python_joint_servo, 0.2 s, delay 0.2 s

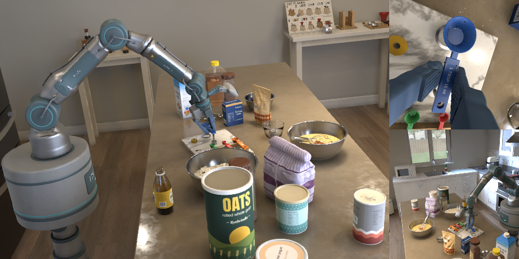R joints -8 45 91 29 32 56, 684 162 70, 21 29 -93, 91 29 30, 18. Torso joints 272. Base. Camera 620 -1702 853, -1 92 -39, 99 -3 -10
arm.servo_j([-0.148, 0.782, 1.584, 0.498, 0.566, 0.978])
arm.gripper.move(0.018)
torso.move(0.272)
base.move(0.000, 0.000, 0.000)

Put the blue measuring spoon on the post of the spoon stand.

arm.servo_j([-0.147, 0.818, 1.590, 0.533, 0.525, 0.936])
arm.gripper.move(0.015)
